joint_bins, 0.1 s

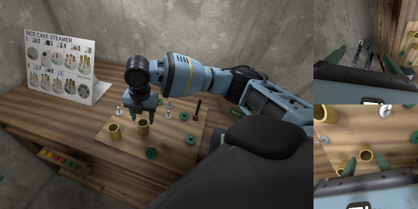R joints 90 43 -68 103 74 -99 106, 498 -221 91, 0 0 -100, -77 -64 0, 58. L joints 141 44 -93 123 114 -92 96, 376 163 291, 0 0 -100, 28 -96 0, 110. Torso joints 425. Base. Head -36 45. Camera 170 -48 536, 57 -42 -71, -59 -81 0

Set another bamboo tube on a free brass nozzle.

127 128 128 128 127 129 128 134 128 128 128 128 128 128 128 255 128 128 128 128 128 128
